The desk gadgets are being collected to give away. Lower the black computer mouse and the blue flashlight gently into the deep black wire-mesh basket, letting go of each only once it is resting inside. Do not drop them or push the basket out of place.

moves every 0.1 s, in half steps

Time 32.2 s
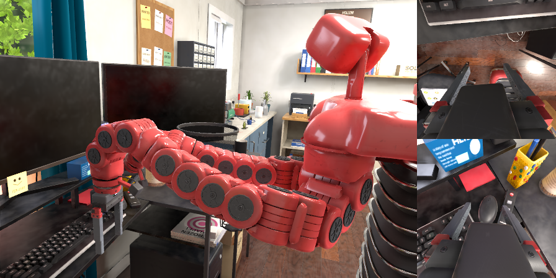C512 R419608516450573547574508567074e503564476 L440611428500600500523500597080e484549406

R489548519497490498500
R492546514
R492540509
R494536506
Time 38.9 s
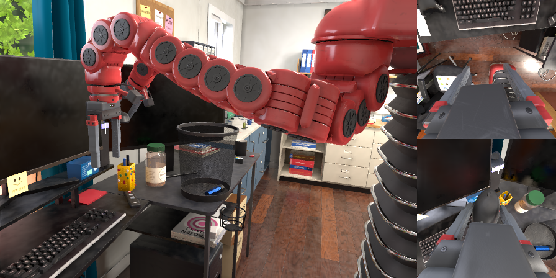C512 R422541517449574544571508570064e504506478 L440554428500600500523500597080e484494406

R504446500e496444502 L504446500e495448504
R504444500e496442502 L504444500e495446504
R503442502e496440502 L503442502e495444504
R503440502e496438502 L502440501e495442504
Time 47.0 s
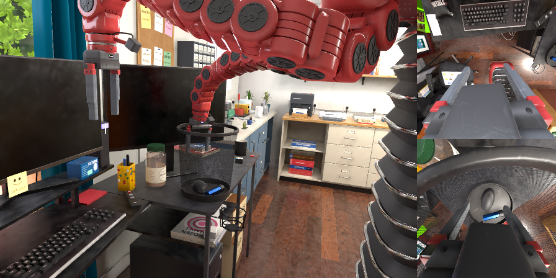C512 R491582570495599509589500545080e523490531 L440528428500600500523500597080e484466406

R485364510494500490500e475478495
R485368505494500490500
R480372495496498491500
R474378480496496491500
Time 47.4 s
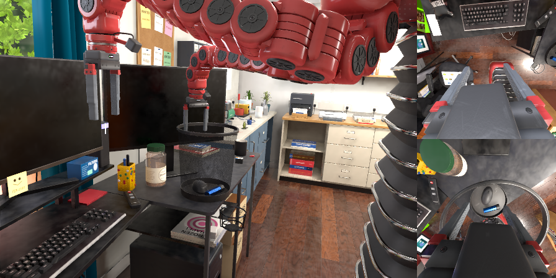C512 R488560572500600506589497545080e520484529 L440528428500600500523500597080e484466406

R466402448498494492500
R458434418499490495500
R451464393498488496500
R449484380499488497500e468486424
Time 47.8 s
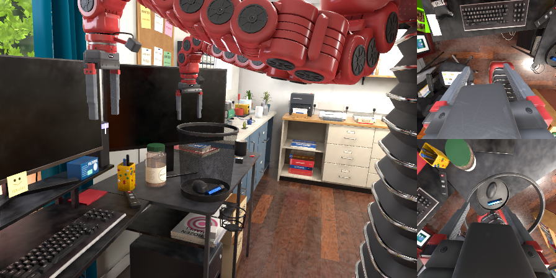C512 R481547560503600505587495550080e515479522 L440528428500600500523500597080e484466406

R447494379498488499500e471486418 Le498496503
R448496378500486500500
R451498381500486500500
R453498385500488500500
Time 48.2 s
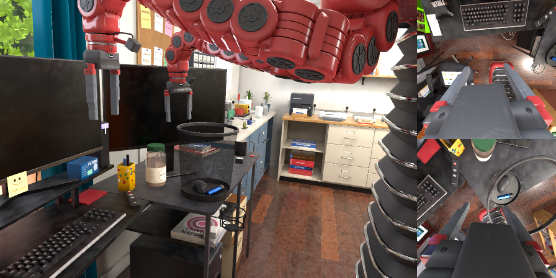C512 R472547540503600506583494556080e511478508 L440528428500600500523500597080e484466406

R461498404500490500500
R471498423500492500500
R483498453
R493498475497496501500
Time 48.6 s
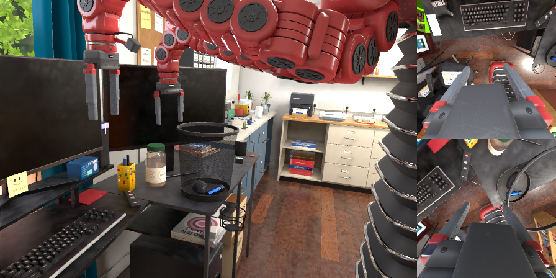C512 R466547526503600506580494560080e508478499 L440528428500600500523500597080e484466406

hold
hold
hold
hold
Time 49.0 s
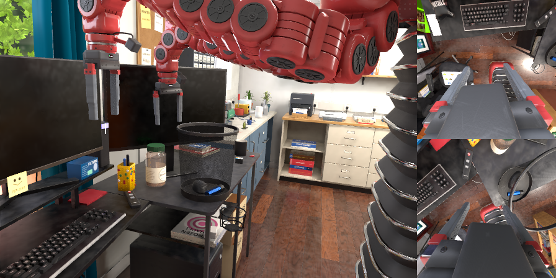C512 R465547525503600505579494561080e508478499 L440528428500600500523500597080e484466406

hold
hold
hold
hold
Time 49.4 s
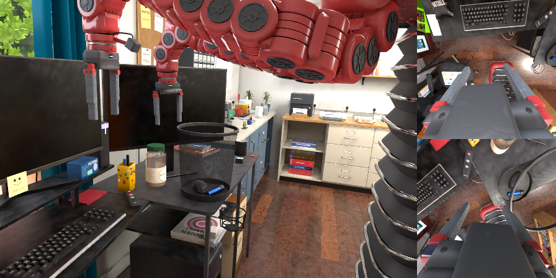C512 R465547525503600505579494561080e508478499 L440528428500600500523500597080e484466406

hold
hold
hold
hold
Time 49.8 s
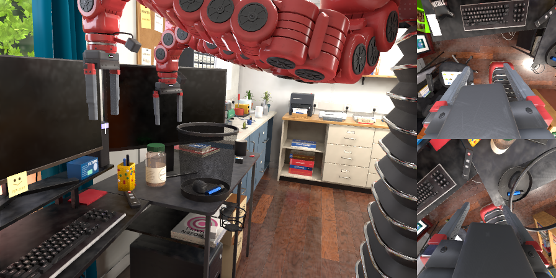C512 R465547525503600505579494561080e508478499 L440528428500600500523500597080e484466406

done
